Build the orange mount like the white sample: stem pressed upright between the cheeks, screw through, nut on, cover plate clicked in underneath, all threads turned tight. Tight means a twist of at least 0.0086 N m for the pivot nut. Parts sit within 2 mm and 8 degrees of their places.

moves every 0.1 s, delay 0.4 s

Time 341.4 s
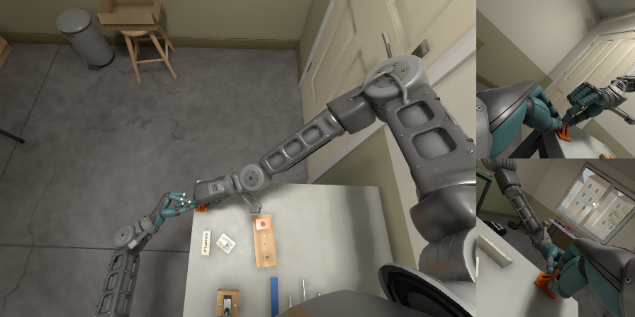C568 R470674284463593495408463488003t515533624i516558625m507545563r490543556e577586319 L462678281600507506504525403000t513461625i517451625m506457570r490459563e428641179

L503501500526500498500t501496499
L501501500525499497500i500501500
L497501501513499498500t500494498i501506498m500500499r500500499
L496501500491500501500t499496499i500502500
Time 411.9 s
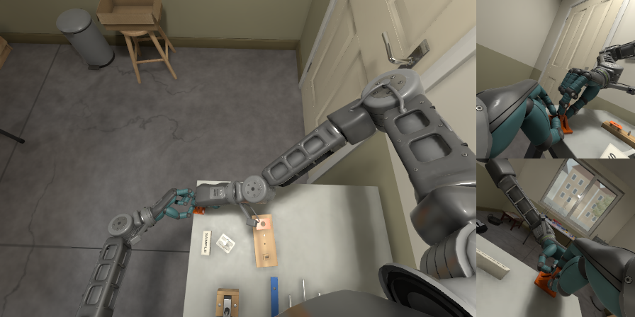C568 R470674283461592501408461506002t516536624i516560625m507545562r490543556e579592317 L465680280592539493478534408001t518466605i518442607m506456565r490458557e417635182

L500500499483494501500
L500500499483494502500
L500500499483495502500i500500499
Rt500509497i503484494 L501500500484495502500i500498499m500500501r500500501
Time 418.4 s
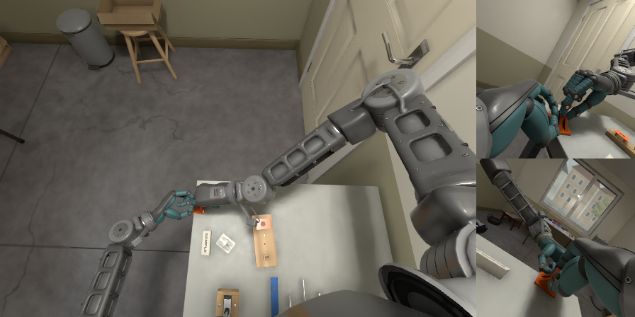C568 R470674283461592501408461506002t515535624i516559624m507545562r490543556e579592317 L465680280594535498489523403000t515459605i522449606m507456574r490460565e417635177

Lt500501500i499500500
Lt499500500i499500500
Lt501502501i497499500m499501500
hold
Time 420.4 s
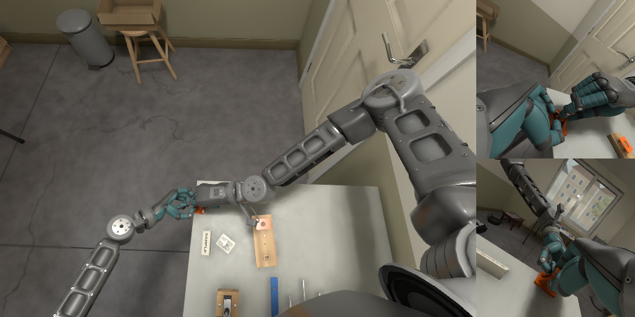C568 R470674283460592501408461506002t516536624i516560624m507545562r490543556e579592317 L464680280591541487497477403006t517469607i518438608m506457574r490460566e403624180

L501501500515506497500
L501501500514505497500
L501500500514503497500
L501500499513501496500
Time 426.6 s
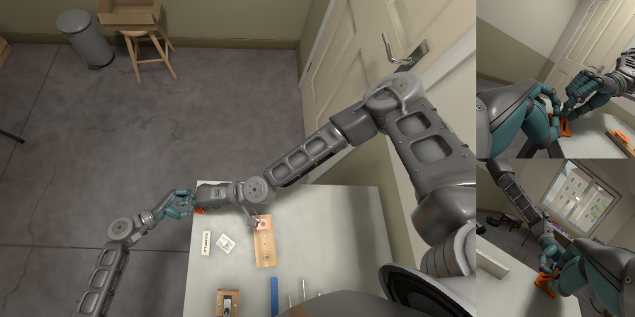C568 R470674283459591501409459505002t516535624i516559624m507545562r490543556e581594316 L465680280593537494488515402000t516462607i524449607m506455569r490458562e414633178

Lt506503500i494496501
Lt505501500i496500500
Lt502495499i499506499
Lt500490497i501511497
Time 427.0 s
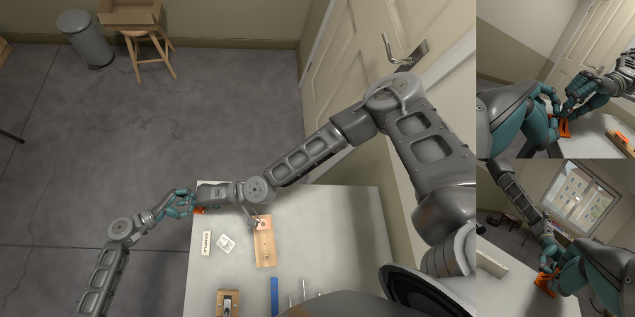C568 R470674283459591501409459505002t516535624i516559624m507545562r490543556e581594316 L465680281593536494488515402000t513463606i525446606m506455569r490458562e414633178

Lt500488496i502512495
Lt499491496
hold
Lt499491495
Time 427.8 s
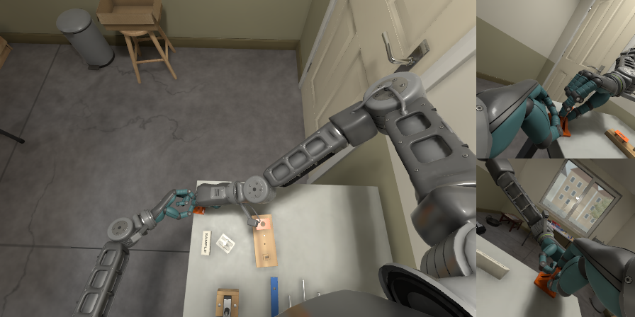C568 R470674283459591501409459506002t516535624i516559625m507545562r490543556e581594316 L465680280593537494488515402000t518461606i520448607m506455569r490458562e414633178

hold
hold
Lt494501500i502500500
Lt492503499i504498499
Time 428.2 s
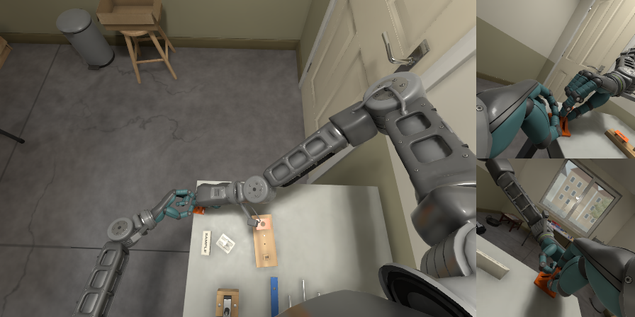C568 R470674283459591501409459506002t516535624i516559625m507545562r490543556e581594316 L465680280593537494488515402000t517461606i522448607m506455569r490458562e414633178

Li504497500
Lt499504500i501495501
Lt503504500i496495501
Lt507504501i493496501
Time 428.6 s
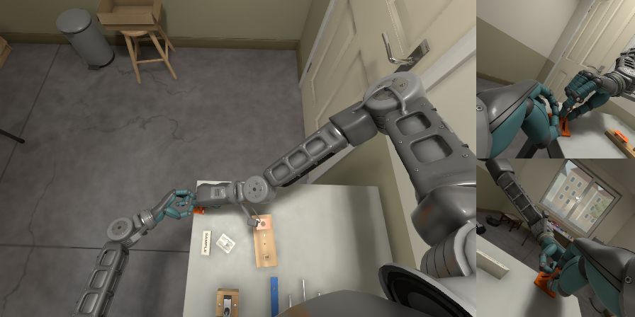C568 R470674283459591501409459506002t516535624i516559624m507545562r490543556e581594316 L464680280593537494488515402000t516460606i523448608m506455569r490458562e414633178

Lt507503501
Lt504498500i498503499
Lt502492498i501509497
Lt500488496i502513495
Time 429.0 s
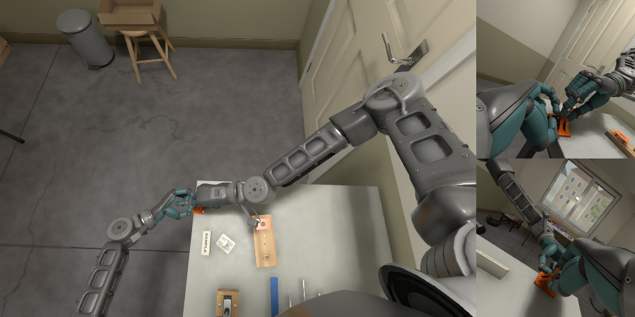C568 R470674283459591501409459505002t516535624i516559625m507545562r490543556e581594316 L464680280593537494488515402000t513463605i524444607m506455569r490458562e414633178

L500500500t498490496
hold
hold
Lt499491495
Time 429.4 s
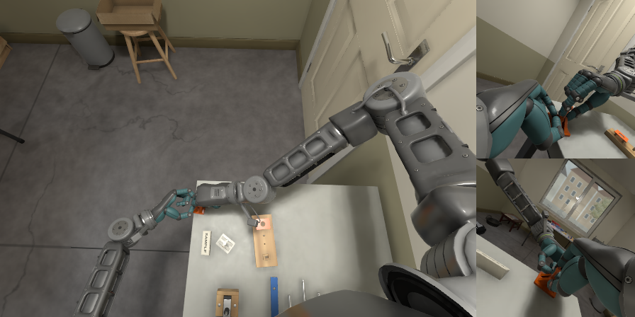C568 R470674283459591501409459506002t516535624i516559625m507545562r490543556e581594316 L465680280593537494488515402000t519462605i519447606m506455569r490458562e414633178

hold
Lt499490495i499509494
hold
hold
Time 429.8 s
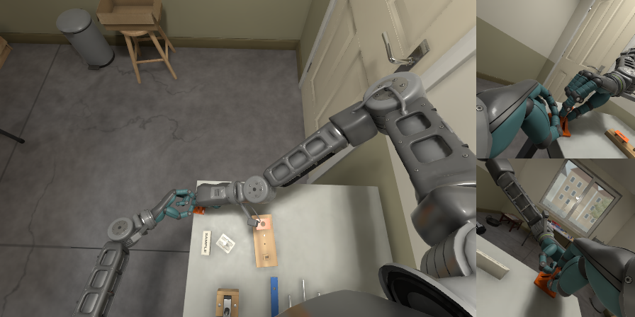C568 R470674283459591501409459506002t516535624i516559625m507545562r490543556e581594316 L465680280593537494488515402000t518461606i521448607m506455569r490458562e414633178

hold
Lt497501500i499499500
Lt496504500i501496500
Lt496504500i502495500
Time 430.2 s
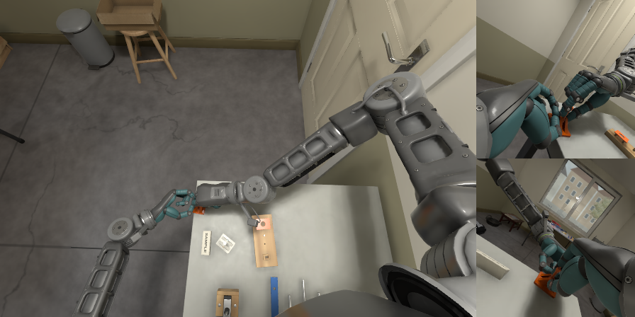C568 R470674283459591501409459506002t516535624i516559624m507545562r490543556e581594316 L465680280593537494488515402000t517461606i523449607m506455569r490458562e414633178

Lt499504500i501496500
Lt502503500i498497500
Lt505503501i495497501
Lt505502501i495498501
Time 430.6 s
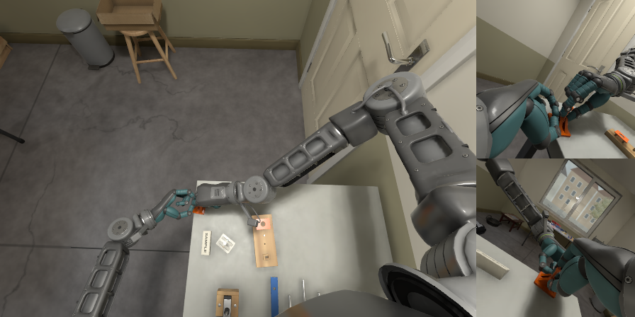C568 R470674283459591501409459506002t516535624i516559625m507545562r490543556e581594316 L465680280593537494488515402000t515461606i523448607m506455569r490458562e414633178

Lt503499500i497502500
Lt501494498i500508498
Lt501489496i502512495
Lt498489496i502511495
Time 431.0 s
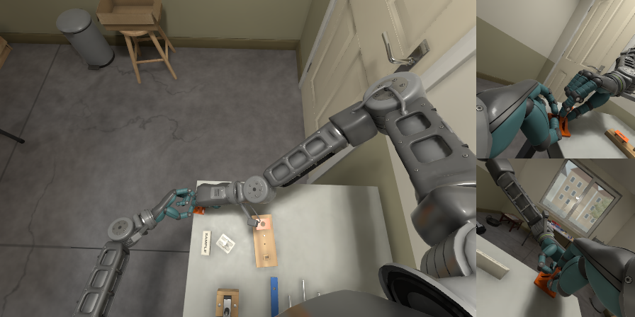C568 R470674283459591501409459506002t516535624i516559625m507545562r490543556e581594316 L465680280593537494488515402001t516465605i521443607m506455569r490458562e414633178

hold
hold
Rt502512496i502487495
hold
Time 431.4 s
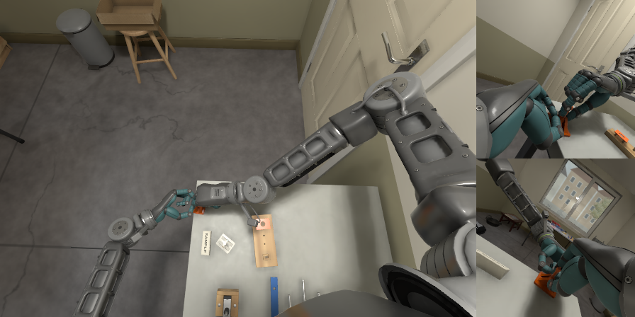C568 R470674283459591501409459506002t516535624i516559625m507545562r490543556e581594316 L465680280593537494488515402000t519463605i519447607m506455569r490458562e414633178

hold
hold
hold
Li501509495
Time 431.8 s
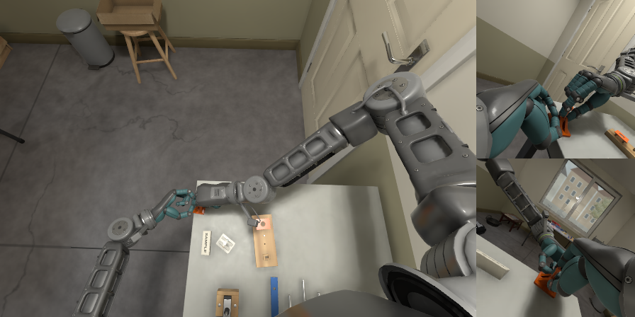C568 R470674283459591501409459506002t516535624i516559625m507545562r490543556e581594316 L465680280593537494488515402000t517462607i520448607m506455569r490458562e414633178

Lt503490494
Lt502494496i500504497
Lt501500498i500498499
Lt500504499i500494500
hold
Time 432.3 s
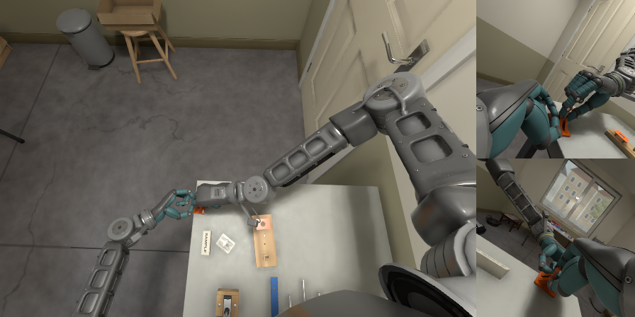C568 R470674283459591501409459506002t517536624i516560625m507545562r490543556e581594316 L465680280593536494488515402000t517462607i520448607m506455569r490458562e414633178

hold
hold
hold
hold
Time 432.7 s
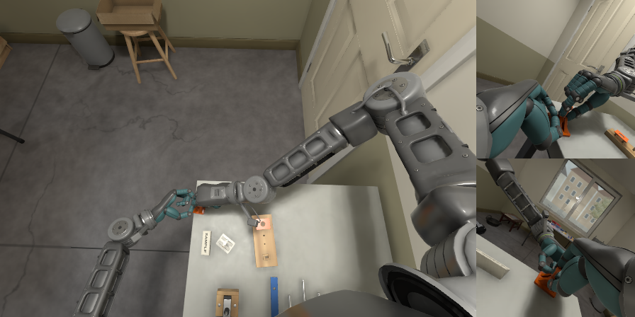C568 R470674283459591501409459506002t517536624i516560625m507545562r490543556e581594316 L465680280593536494488515402000t518463605i519446606m506455569r490458562e414633178

Lt500500501i499499501m500501503r500501502
Li499498501m500501505r500501504
Lt500501501i499497500m500500502r500501504
Lt500503501i499496500m500500502
Lt500504501
hold
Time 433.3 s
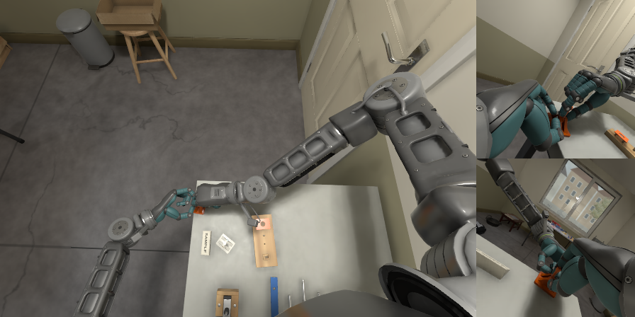C568 R470674283459591501409459506002t517536624i516560625m507545562r490543556e581594316 L465680280593536494488515402002t518466606i519441608m506456571r490459563e414633178

Lt500502500
hold
hold
R500503499500500502500t501514495i502483493
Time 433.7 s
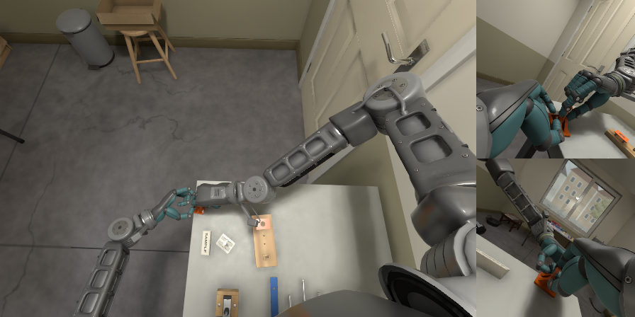C568 R470674283459591501409459506002t517536624i516560625m507545562r490543556e581594316 L465680280593537494488515402007t518469607i518437608m506456574r490460566e414633178

R500504499501500503500t501517494i503480492
R500504499501500503500t502518494
R500504499500500503500 Lt500499500
R500505499500500502500
hold
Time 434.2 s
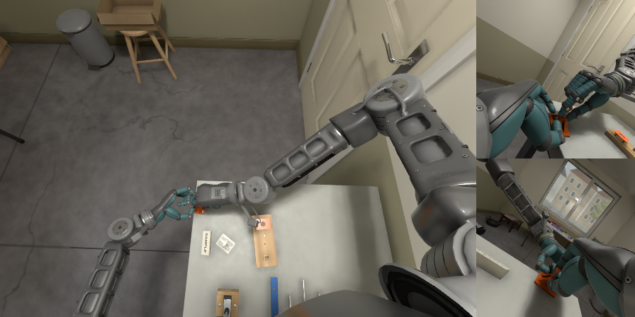C568 R470674283457590501410457505001t516536623i516560624m507545562r490543556e582595315 L465680280593537494488515402008t518470606i518437608m506456574r490460566e414633178

hold
Lt500495500i501505500
hold
L500501500i501505500
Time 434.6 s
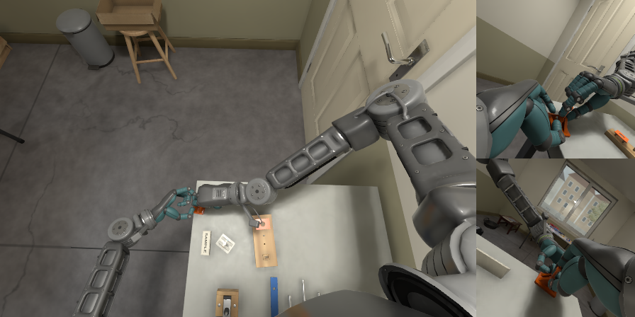C568 R470674283455589502411455505001t516537623i516560625m507545562r490543556e583597314 L465680280593537494488515402008t518469606i518437608m506456574r490460566e414633178

Lt499502500i500505500
L500500500501500500500t499502500i500503500
L500500499502500500500t499499499i500502498m500500499r500500499
L500501499503500499500t500496498i501502497m500500497r500500497
Lt500496498i501503498
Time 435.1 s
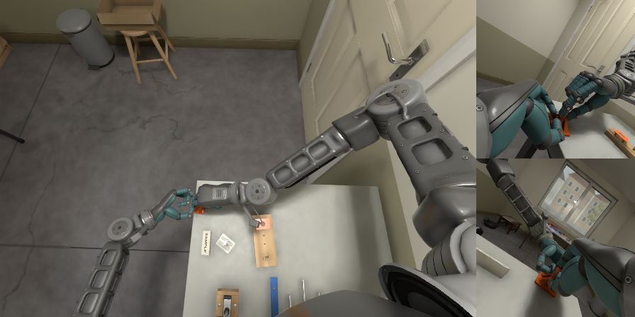C568 R470674283455589502411455505001t516537623i516560625m507545562r490543556e583597314 L465680280593537494488515402003t518467607i519442608m506456574r490460566e414633178

L500500499502500500500t500496499i500503499m500500497r500500497
L500500499503500500500t500496499i500503499m500500497r500500497
Lt500496499i500504499m500500497r500500497
Lt500496499i501504499m500500497r500500497
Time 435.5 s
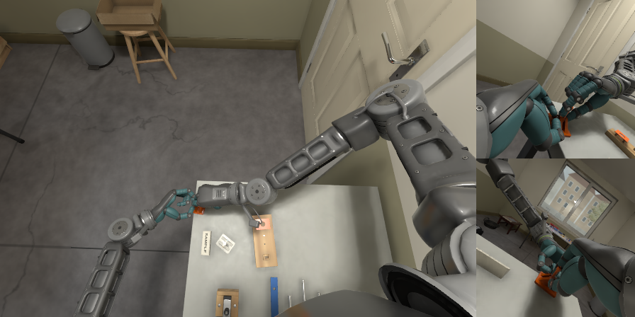C568 R470674283455589502411455505001t516537623i516560625m507545562r490543556e583597314 L465680280593536495488517402000t518466606i519445606m506456573r490460565e415634178

R500500499500500500500 Lt500498500i500502501m500500497r500499497
Lt500497499i500502500m500500497
Ri504479491 Lt500496499i501503499
Lt500495498i501504498m500499498r500499498
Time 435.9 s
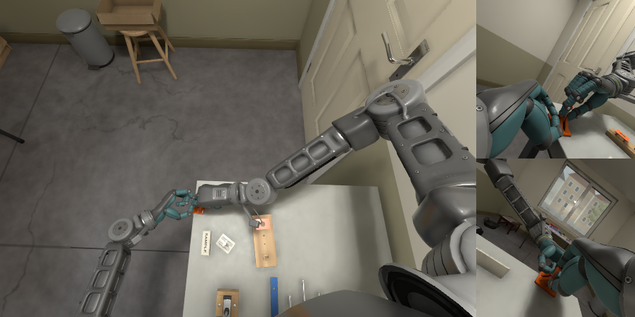C568 R470674283455589502411455505001t516537623i516560625m507545562r490543556e583597314 L465680280593536496488521403000t518462605i520449605m506456568r490460560e416634178

Lt500495498m500499498
Lt500495498r500499499
R499502499 Lt500496499i500503499m500500501r500500501
R499503499 Lt500499500i500497501m500501505r500501505
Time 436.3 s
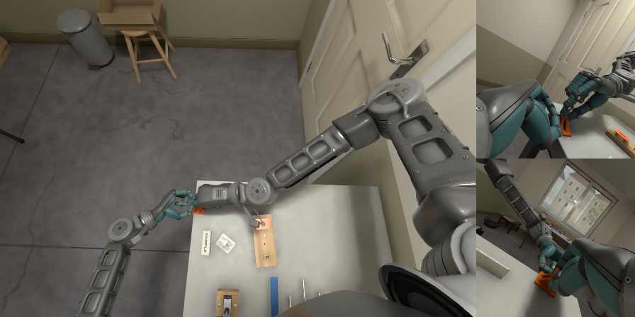C568 R470674283455589502411455505001t516536624i516560625m507545562r490543556e583596315 L464680280593536496488520403000t518461605i520450606m507456565r490459558e416634178

L501500499498499500500t500503501i499493502m500499507r500503507
R499504499 L501501499496498500500i499492501m500500506r500502507
L502501499495499501500t499504502i498495501m500500506r500501505
L501501499496499501500m500501504
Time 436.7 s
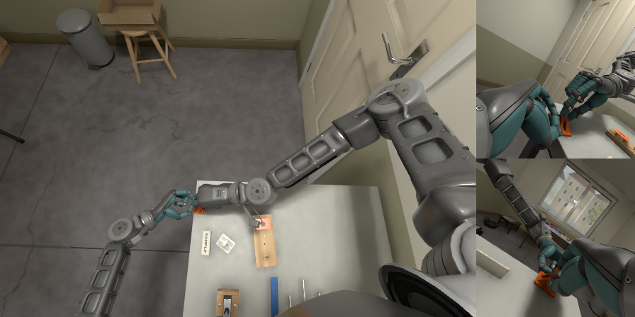C568 R470674283455589502411455505001t516536624i517559625m507545562r490543556e583596315 L464680280593536496488520403000t518461605i520450606m506455564r490458557e416634178

L502500499497500500500t499503502m500500502
L503501498498500500500t500503502m500500501
hold
L502501499499500500500
